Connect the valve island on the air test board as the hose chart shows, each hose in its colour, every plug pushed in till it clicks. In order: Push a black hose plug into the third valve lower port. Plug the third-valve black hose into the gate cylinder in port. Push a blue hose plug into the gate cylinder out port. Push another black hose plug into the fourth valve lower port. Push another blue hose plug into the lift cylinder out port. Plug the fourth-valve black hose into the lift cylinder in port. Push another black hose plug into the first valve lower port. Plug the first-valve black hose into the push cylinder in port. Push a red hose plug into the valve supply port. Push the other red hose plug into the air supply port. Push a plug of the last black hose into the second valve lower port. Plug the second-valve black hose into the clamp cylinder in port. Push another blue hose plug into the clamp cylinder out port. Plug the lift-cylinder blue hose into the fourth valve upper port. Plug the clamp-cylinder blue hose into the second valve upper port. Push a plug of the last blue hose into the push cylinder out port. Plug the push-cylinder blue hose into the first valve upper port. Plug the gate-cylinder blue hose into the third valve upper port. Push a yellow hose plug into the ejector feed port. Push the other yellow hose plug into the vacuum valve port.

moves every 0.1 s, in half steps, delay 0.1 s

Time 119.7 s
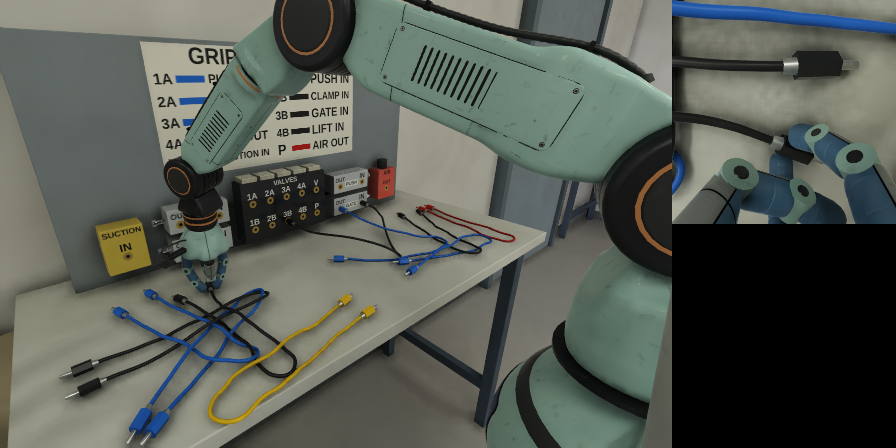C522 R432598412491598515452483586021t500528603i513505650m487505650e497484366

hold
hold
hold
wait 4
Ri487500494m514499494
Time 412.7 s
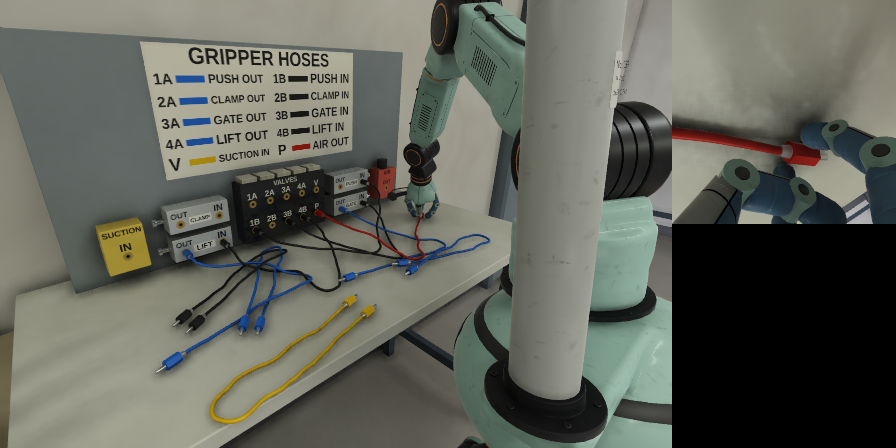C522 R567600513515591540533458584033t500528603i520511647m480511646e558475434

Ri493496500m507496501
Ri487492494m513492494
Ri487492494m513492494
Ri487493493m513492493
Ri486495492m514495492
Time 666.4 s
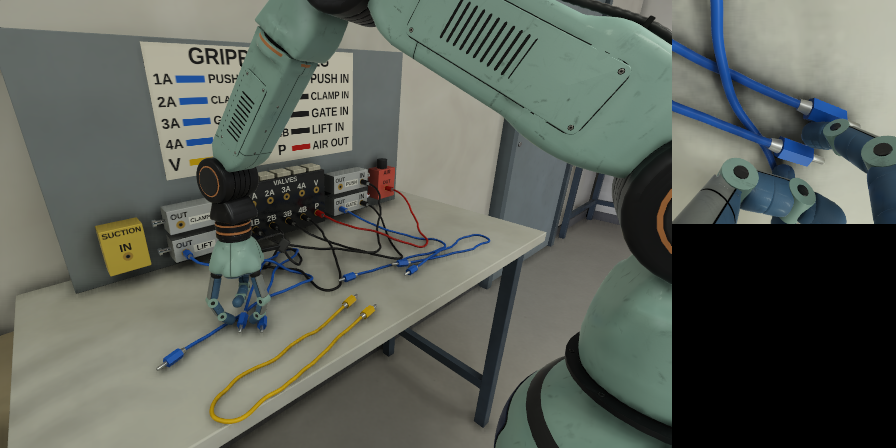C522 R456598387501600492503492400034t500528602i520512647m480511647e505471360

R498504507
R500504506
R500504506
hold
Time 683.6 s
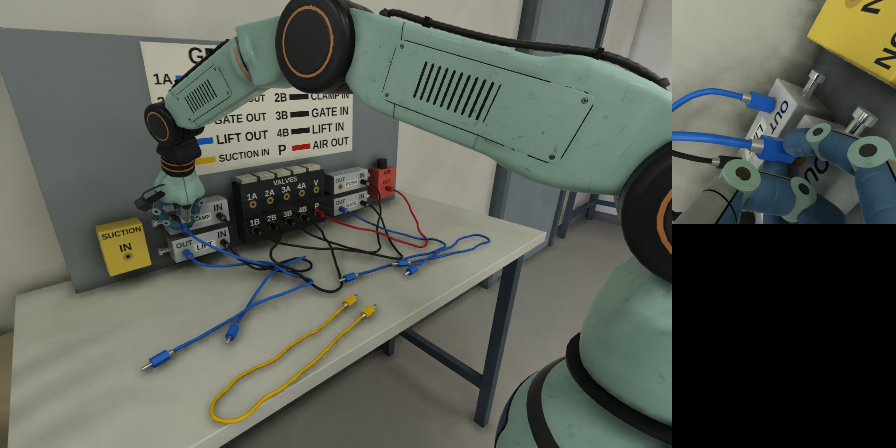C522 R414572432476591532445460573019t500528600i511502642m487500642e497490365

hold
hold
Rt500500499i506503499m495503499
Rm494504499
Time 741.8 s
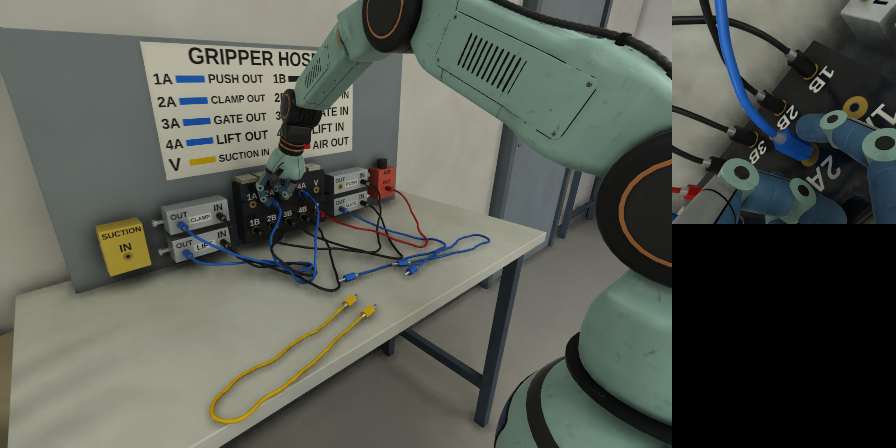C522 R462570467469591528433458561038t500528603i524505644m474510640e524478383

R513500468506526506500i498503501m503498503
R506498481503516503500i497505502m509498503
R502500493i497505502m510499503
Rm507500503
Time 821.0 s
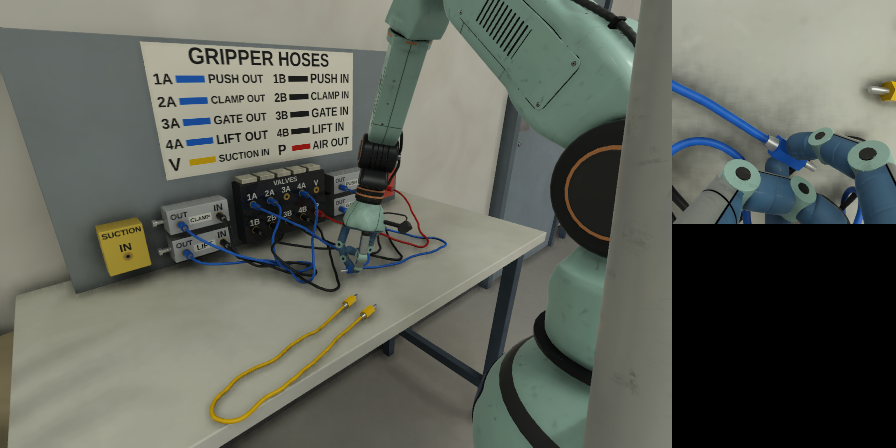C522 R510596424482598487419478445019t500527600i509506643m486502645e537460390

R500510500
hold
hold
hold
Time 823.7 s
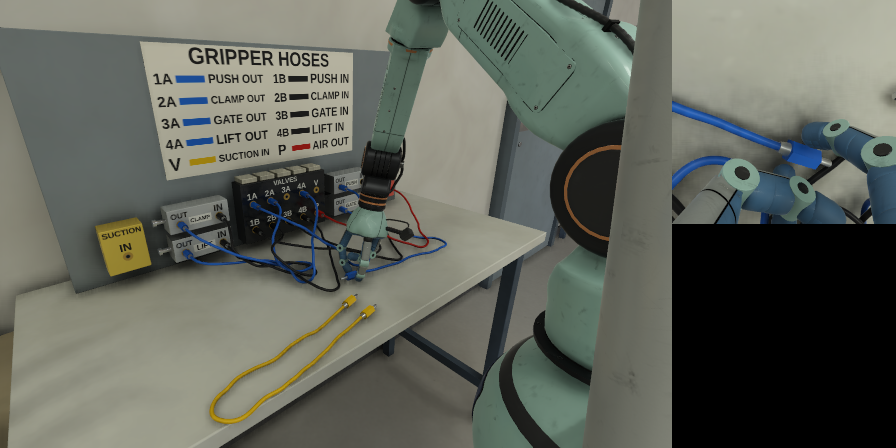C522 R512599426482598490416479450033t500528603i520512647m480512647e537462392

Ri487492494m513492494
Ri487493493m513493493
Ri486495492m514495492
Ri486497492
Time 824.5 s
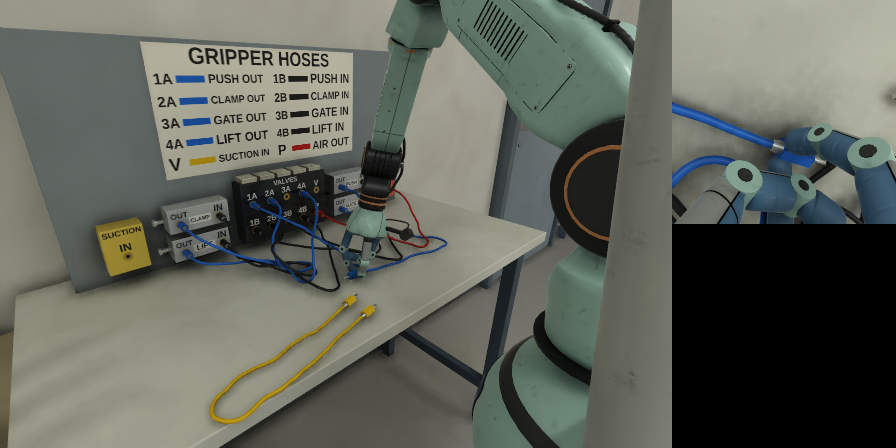C522 R512599426482598490416479450019t500528602i512503643m488503643e537462392

hold
hold
R499476496497502503500
R498448492494504508500
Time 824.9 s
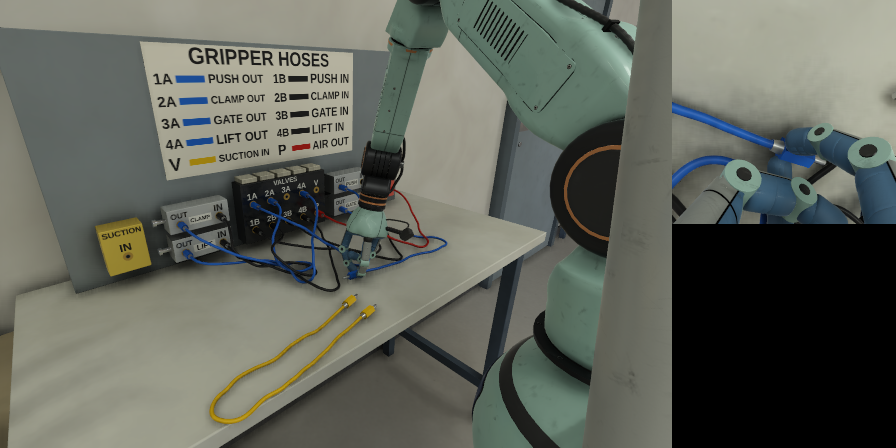C522 R512598426482598489416479450019t500528600i512503643m488503643e537462392

R489426491489514518500
R478414490486526528500
R465406501488538527500
R453406517492548520500
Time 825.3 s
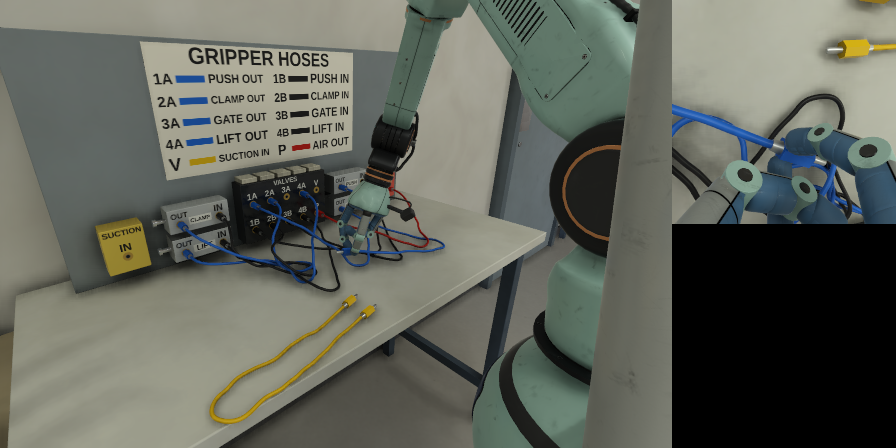C522 R508581424465593487414463465019t500528600i512503643m488503643e542454385

R445420537496558512500
R442438553498566507500
R441460565499572504500
R442480574501574504500
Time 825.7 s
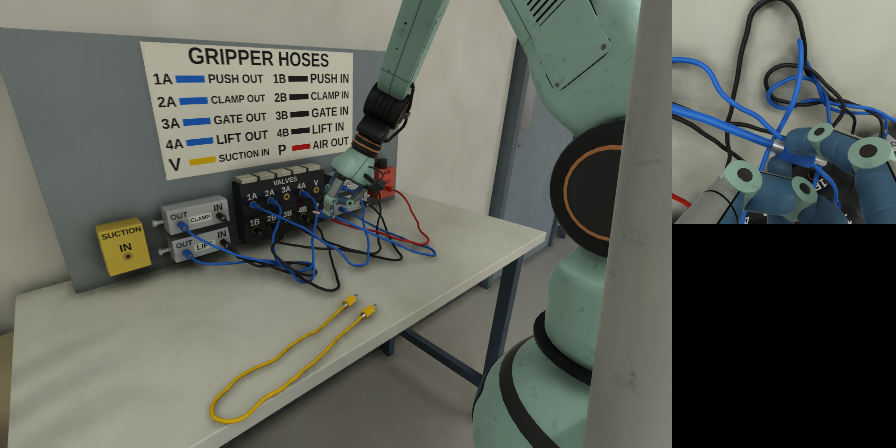C522 R496565434455589504411455507019t500528600i512503643m488503643e544446377

R442498574501568502500
R443510569502558499500
R448518561503546497500
R451524556503538497500
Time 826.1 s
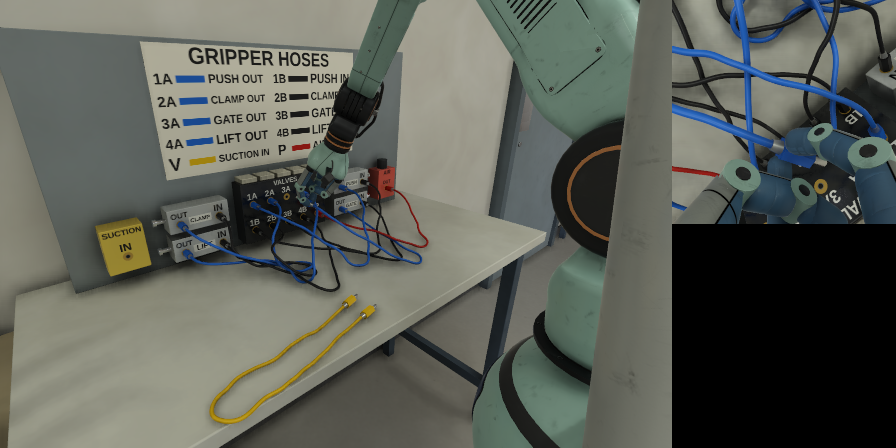C522 R484565450461589524424455547019t500528600i512503643m488503643e538449378

R457526550501534497500
R460526545501532497500
R464524539501528497500
R471520533501522497500
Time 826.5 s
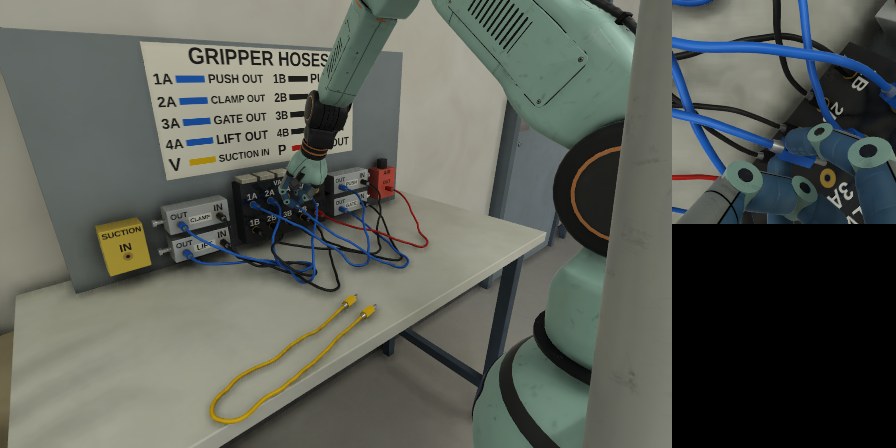C522 R475570461470590533437456564019t500528600i512503643m488503643e529458383

R485510518501512497500
R496502506
hold
hold
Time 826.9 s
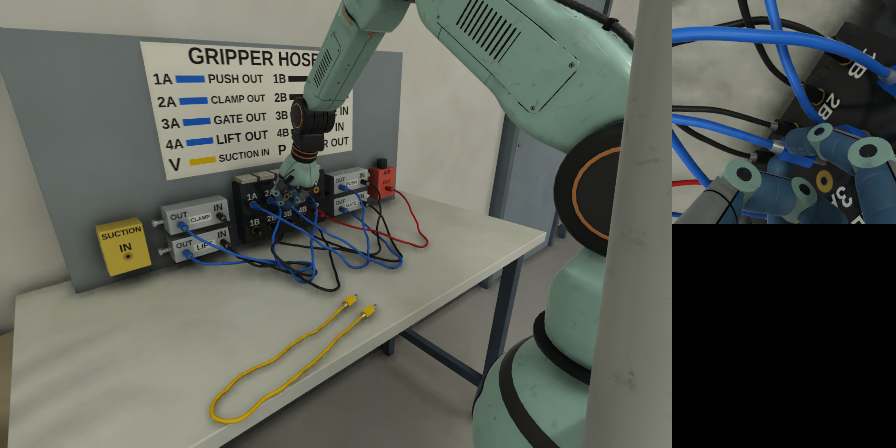C522 R472572465474590535442456569019t500528600i512503643m488503643e525462385

R506498511
R511496520
R510496524
R507498523
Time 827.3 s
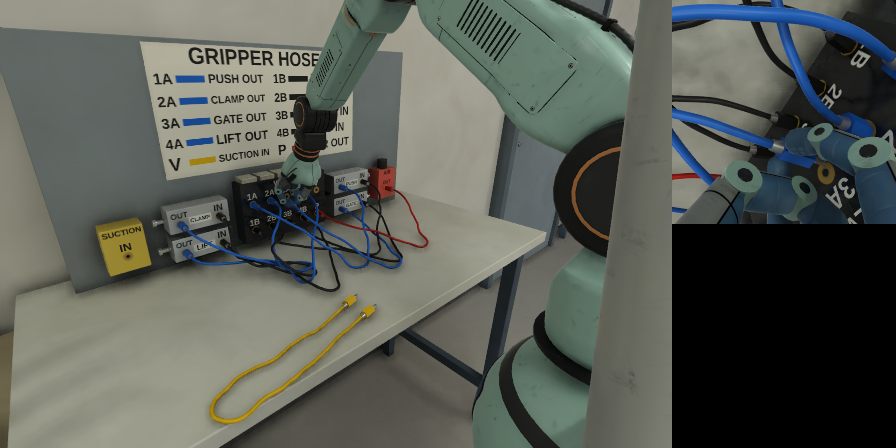C522 R473572467474590535442456568019t500528600i512503643m488503643e526463386

R502500514
R499500504
hold
R500500500
hold
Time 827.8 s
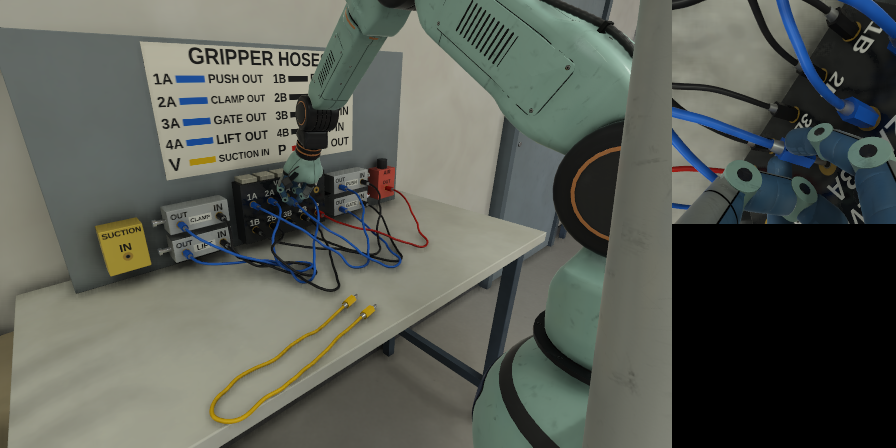C522 R474571470474590535442456568019t500528600i512503643m488503643e526464388

R499502504
R498502507
R498502507
R498502507
R500504506
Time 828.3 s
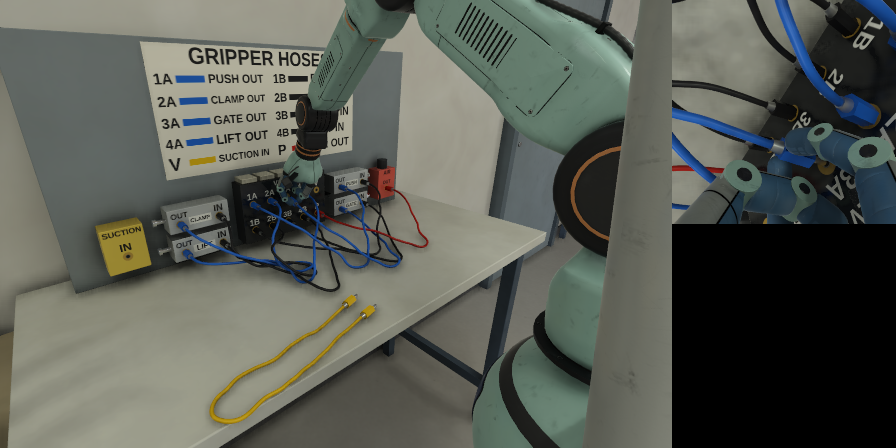C522 R473572471474590535442456568019t500528600i512503643m488503643e526465388

R499502504
R499502504
R497502505
R497502505
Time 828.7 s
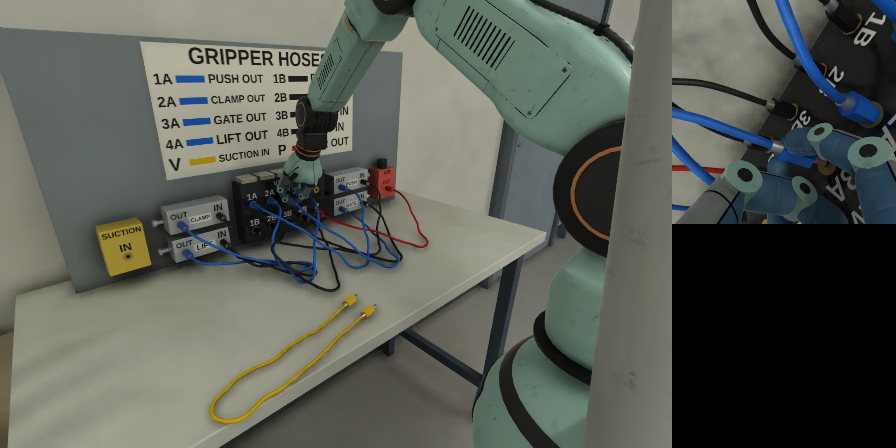C522 R473572472474590535442456568019t500528600i512503643m488503643e526466389

R500500500
hold
hold
hold
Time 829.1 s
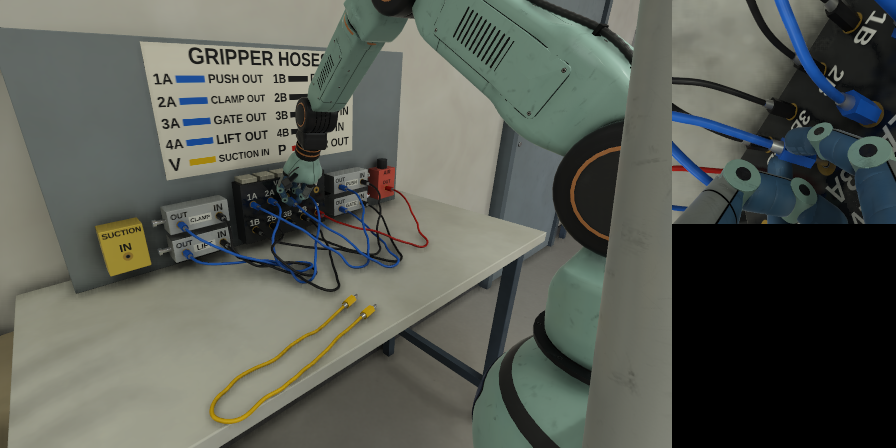C522 R473572472474590535442456568019t500528600i512503643m489503643e526466389

hold
hold
R496494501492502496500
R495488504487502492500
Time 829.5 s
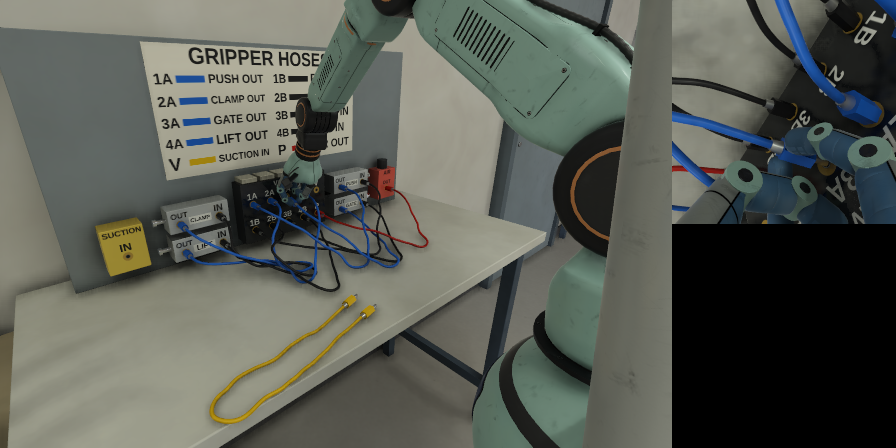C522 R473572472474590535442457569019t500528600i512503643m489503643e526466389

R496486506481502487500
R495484504476502485500
R496486501484502490500
R498494501495500497500
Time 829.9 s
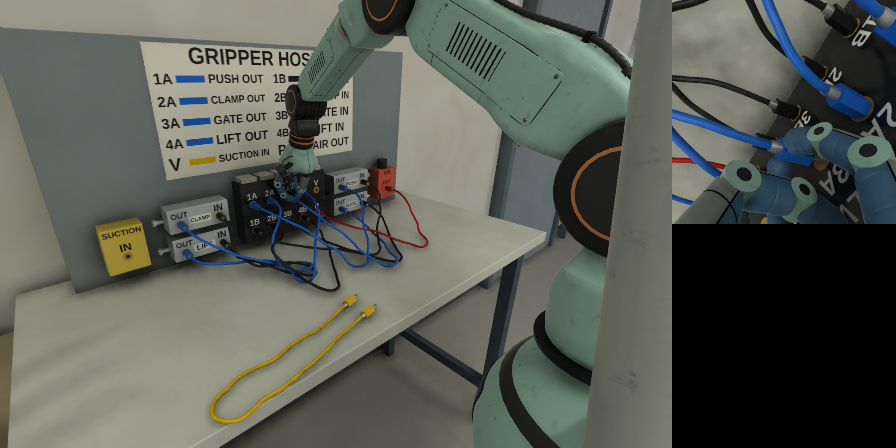C522 R472569473483596521440473575019t500528600i512502643m488503643e524472392

hold
hold
R498500501503500503500
R499500503506500504500
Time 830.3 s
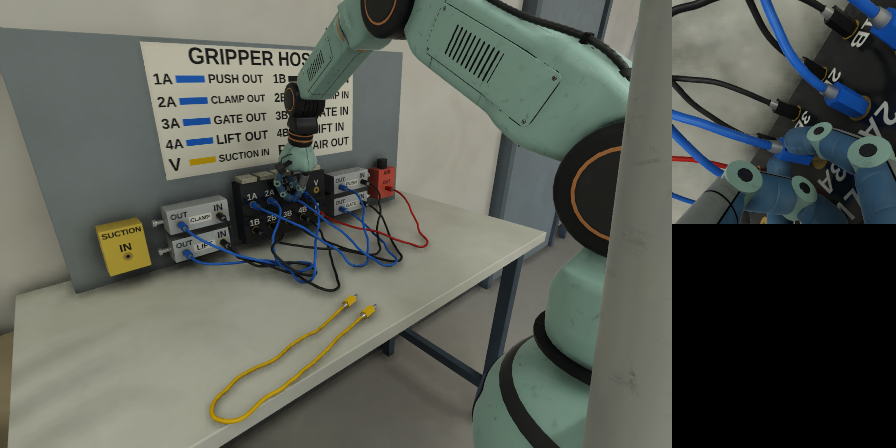C522 R472569473483596520440474575019t500528600i512502643m488503643e524473392

R496500506
R492498509
R489498512
R489498512
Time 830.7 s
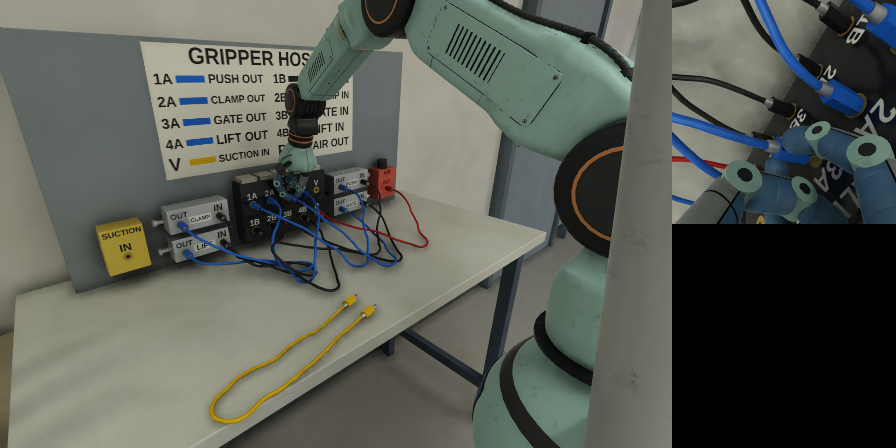C522 R472569474482596522440471575019t500528600i512500642m488500642e524472392

R489498512
R489498512
R491498511
hold
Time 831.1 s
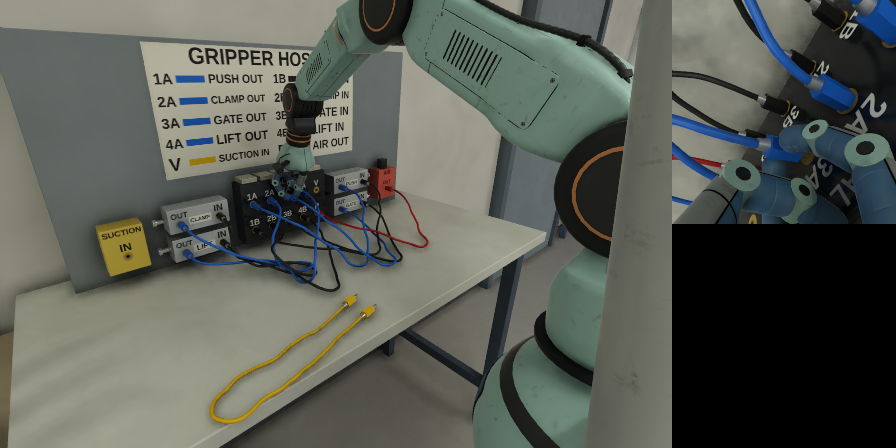C522 R470569475482596522440472575019t500528599i512498641m488499642e523475393

R498500501t500500502
R501500497t500498499
R501500497
Rt500499498i487501494
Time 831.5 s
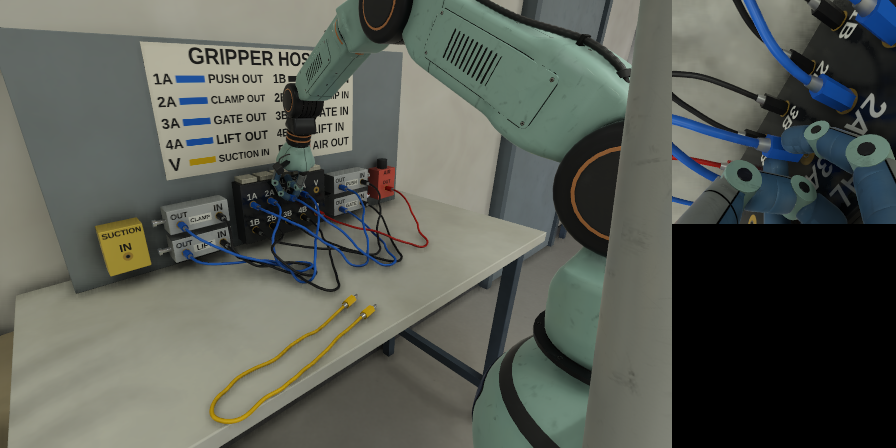C522 R470569475482596522440471575018t500527599i512500642m488500642e523474393

hold
Rt500501500i486500493m513500493
hold
R496500501
R495500504
R493500504
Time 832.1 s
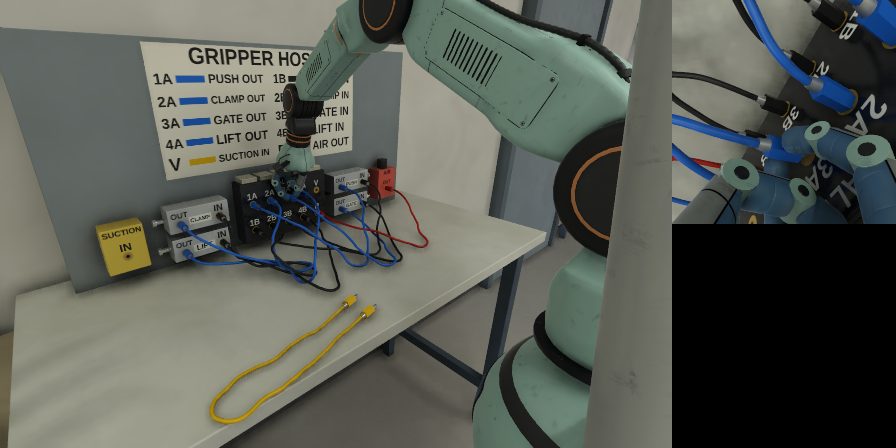C522 R470569475482596522440471575018t500527598i512500642m488500642e523474393

R492500507
R492500507
R494498506t500500499
R497498503t500499497
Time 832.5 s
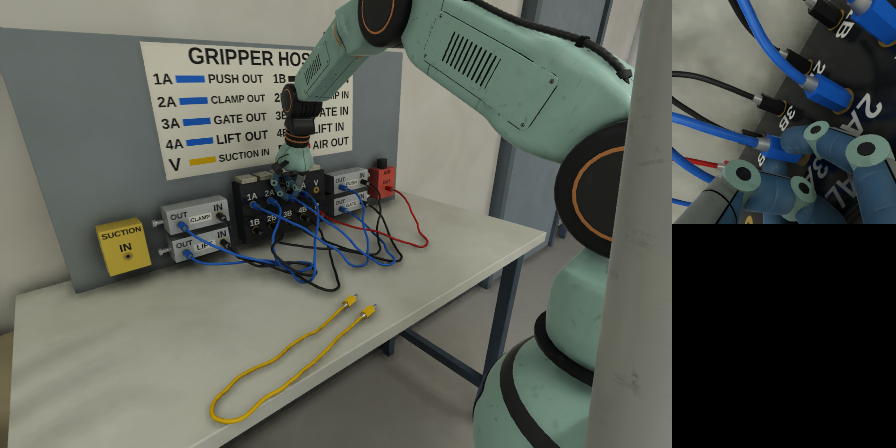C522 R469569476482596523440471575018t500526598i512500642m488499642e523475394

R502500499t500498498
R501500497t500499498
Rt500501502
Rt500502504
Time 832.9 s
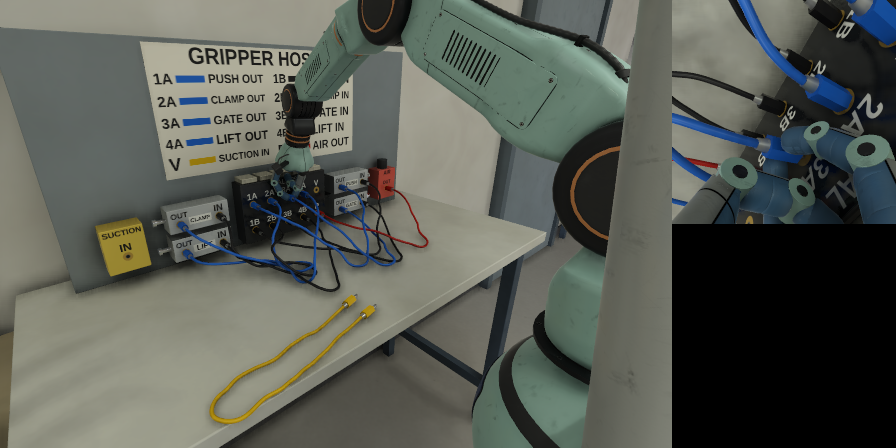C522 R470569475482596523440471575017t500525595i512500642m487500642e523475393

hold
Rt500502504i505503499m495503499
Rt500502504i506503499m494503499
Ri506503499m494503499
Rt500499499i506503499m494503499
R499502503t500497500i507504499m493504499
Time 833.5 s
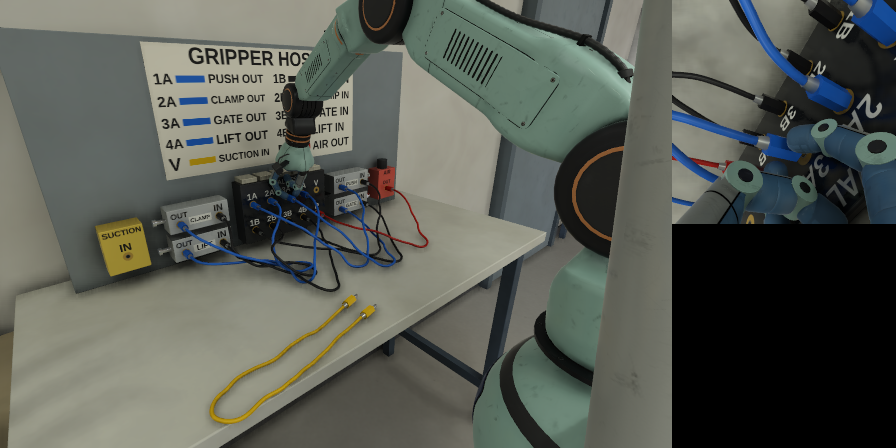C522 R470569475481595523440470574025t500528600i516503641m483503641e523474393

Rt500495502i507504500m493504500
Rt500495502i505503501
Rt500497500i506504502m495503501
Rt500502497i506505502m496503501
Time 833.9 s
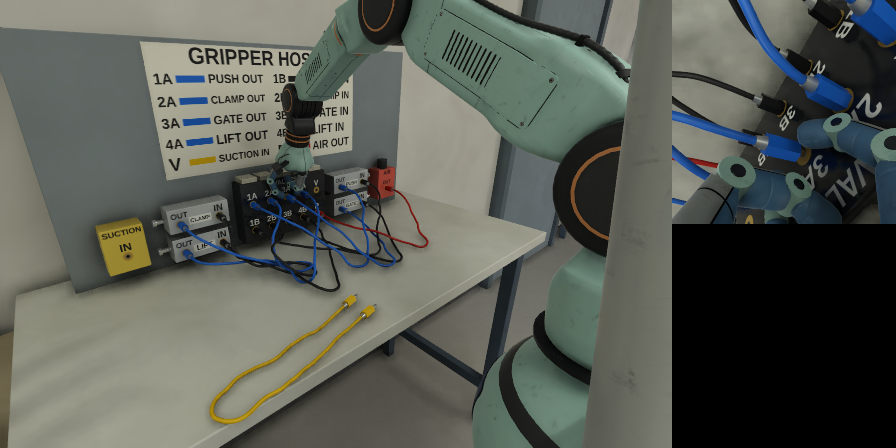C522 R470569475481596523440471574032t500523601i523506640m476507640e523475393

Rt500504499m496503502
Rt500505500i503505502m498503502
Rt500503502i501504501m500502501
Rt500502503i498503501m503501500
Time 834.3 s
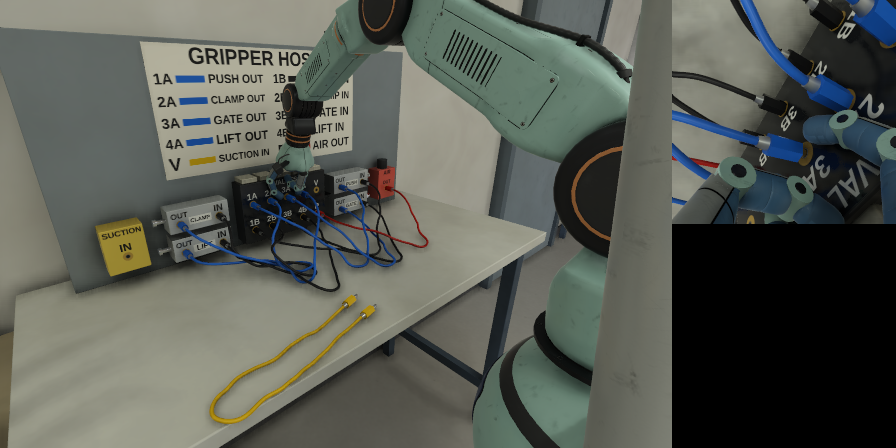C522 R470569475482596523440471574039t500526599i527508641m472508641e523475393

R498500501i495502500m506500499
R504502494506500504500t500501505i493500499m507498498
R512506486509500508500
R517506482509500510500t500500501i500498500m499499501
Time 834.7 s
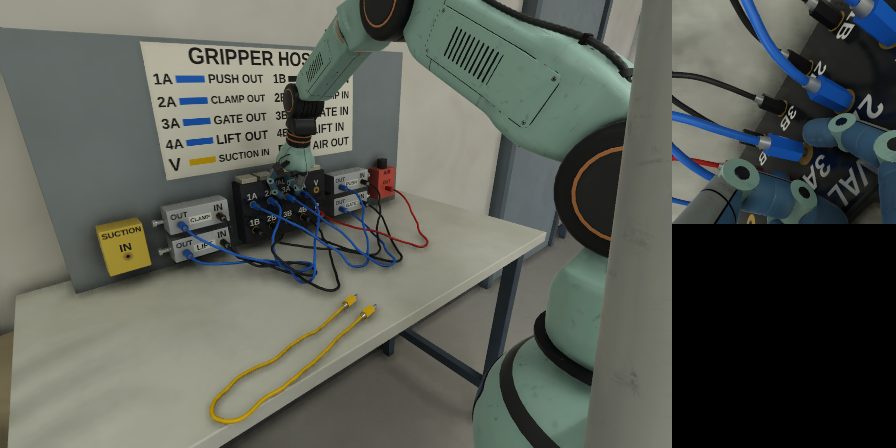C522 R470569475480595525441468574036t500529602i523510642m477509641e524472392

R517502482511500509500i500500503m500501503
R512502486509500508500i498500503m503502503
Ri497501502m504502502
R502500499i498502503m503502503
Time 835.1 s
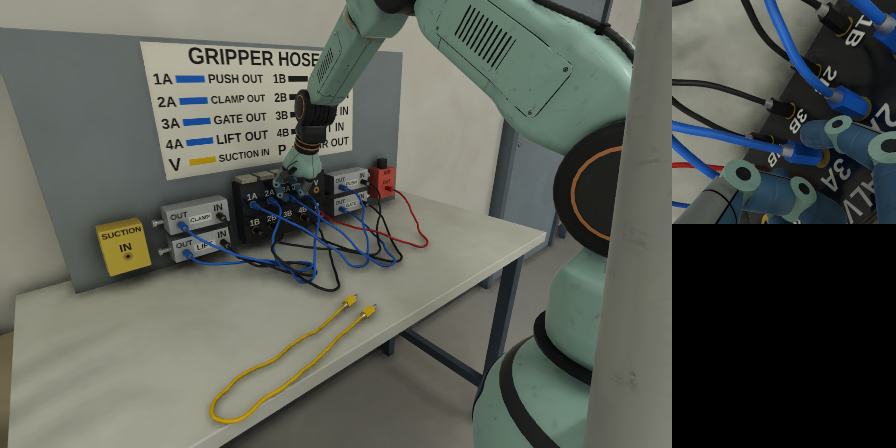C522 R473570471474591532443459571034t500529603i521509644m478509643e527465389

Rm500501503
R500500500i495498501m506498501
Ri494497501m506497501
Ri494497501m506497501
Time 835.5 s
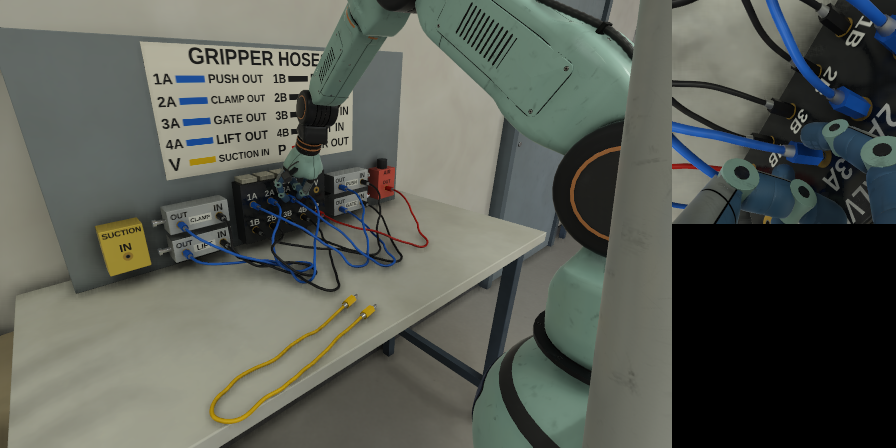C522 R473570471474591532443458571032t500529603i519511646m481510646e527465388

Ri494497501m506496501
Ri492496499m506497500
Ri492495498m507497500
Ri491495497m507497500
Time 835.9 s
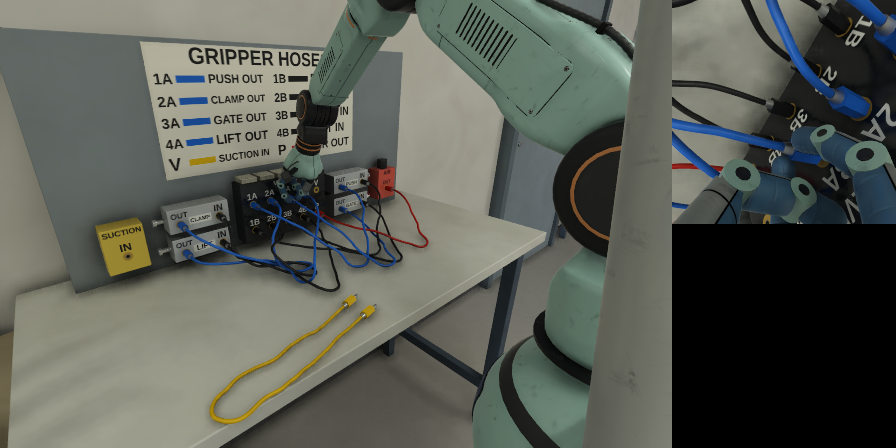C522 R473570471474591532443458571023t500529602i512507648m487507648e527465388

Ri490495496m509497499
Ri491497497m509497498
Ri491498497
hold
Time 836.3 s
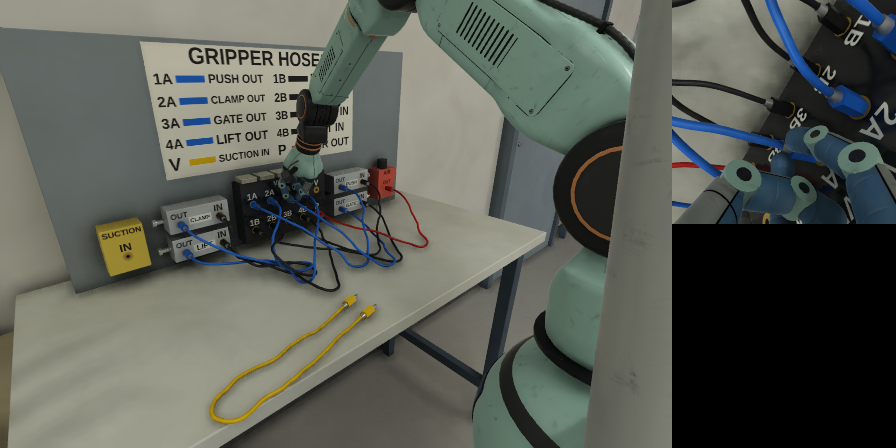C522 R473569471473591532443458571020t500529603i511504648m488506650e527465388

Ri491499497
hold
Rt500499497i499501499m501500499
Ri506504500m493504500
Rm494504500
Ri506503500m494504500
Ri508504500m496503500
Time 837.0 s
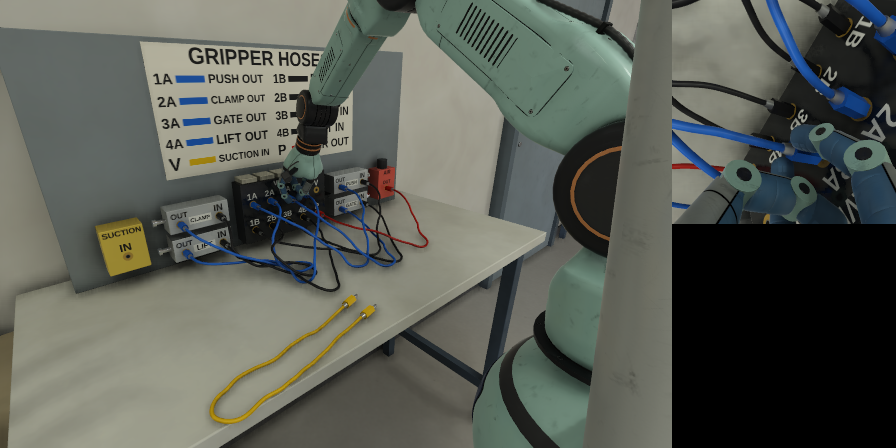C522 R473570471474591532443458571026t500528600i515507648m483509650e527465388

Rt500500501i505503500m498501499
Ri503503499m499501498
Rt500501502
Rt500501502m500501498
hold
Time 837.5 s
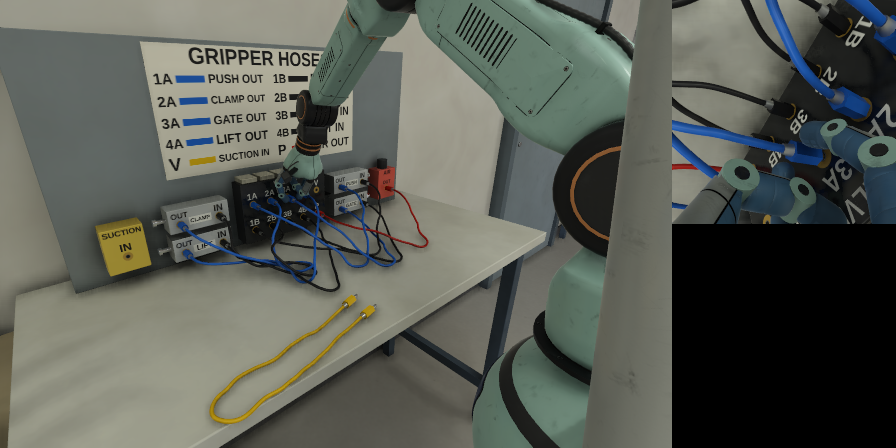C522 R473570471474591532443459571033t500529602i520510647m481511647e527465388

Ri500501500
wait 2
R506504494505500503500
R511506490508500506500
R508504493
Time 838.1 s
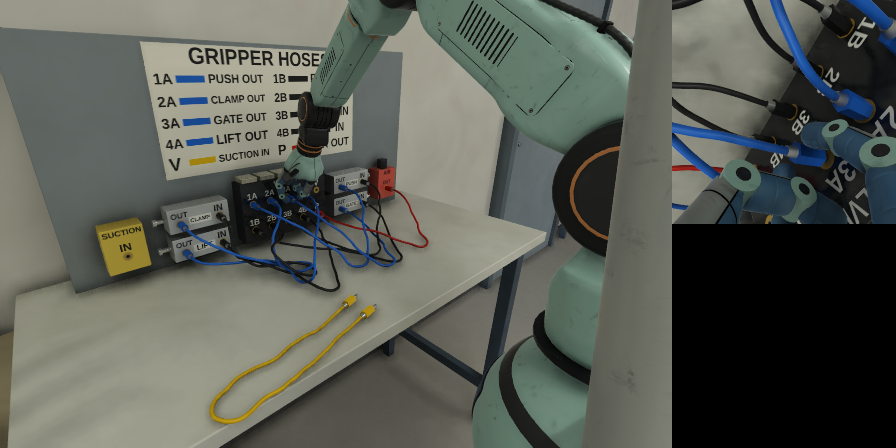C522 R474571470472590534444456570033t500529602i520511647m481511647e527464388

hold
R500500500
hold
Ri492496500m507496501
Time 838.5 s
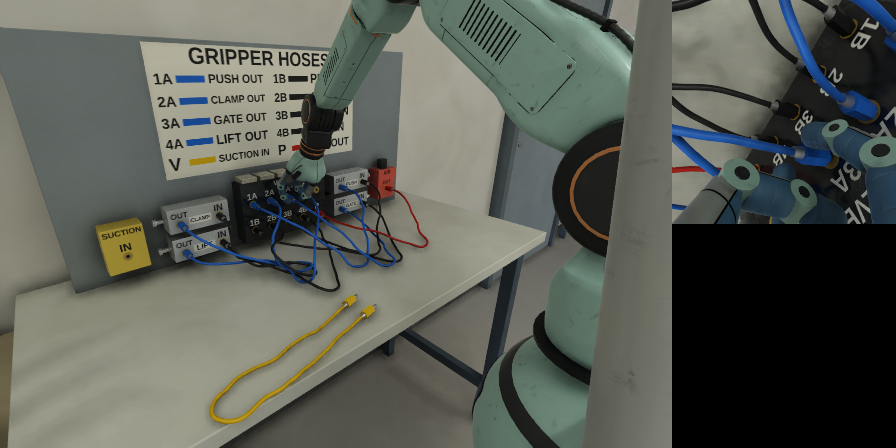C522 R475571470471589535444455569033t500529602i520511647m481511647e528463387

Ri494497501m506496501
Ri494496500m507496500
Ri492495499m509495498
Ri491495497m508495497
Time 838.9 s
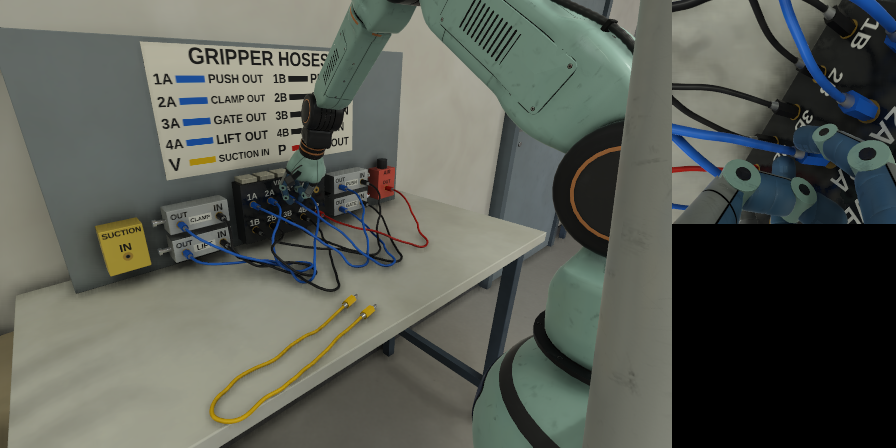C522 R475571470471589535444455569023t500529602i514508648m487507648e528463387

Ri493496498
Ri492496497m508496497
Ri489495496m511495496
Rt500499499i488495495m512496495
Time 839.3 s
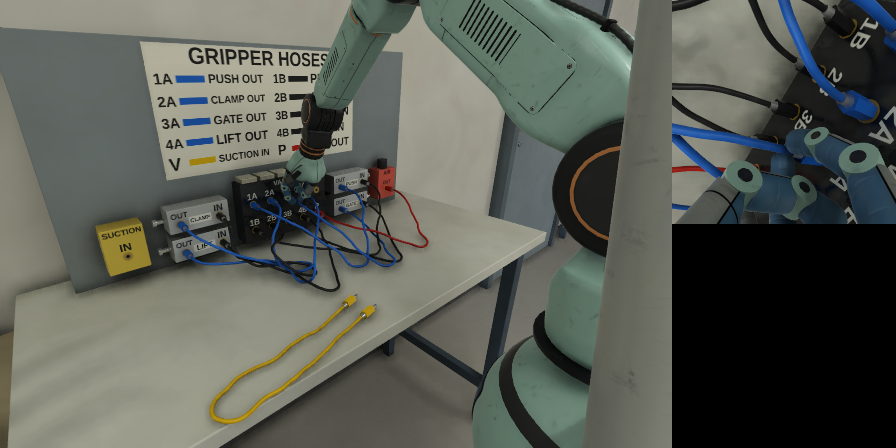C522 R475571470471589535444455569017t500529602i509505647m490504647e528463387

Rt500499498i486495493m514496493
Ri485495492m515496492
Ri485496492m516497492
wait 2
R497498503
R490496508
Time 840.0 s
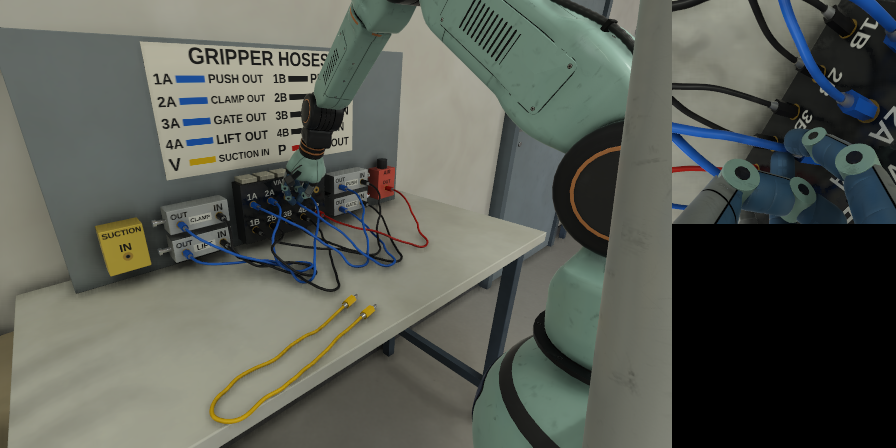C522 R475571470471589535444455569015t500528600i509504648m491504647e528463387

R487494513
R488492514t500500499i495502498m505502498
R487494517i492506497m508506497
R485494518i490508496m509508496
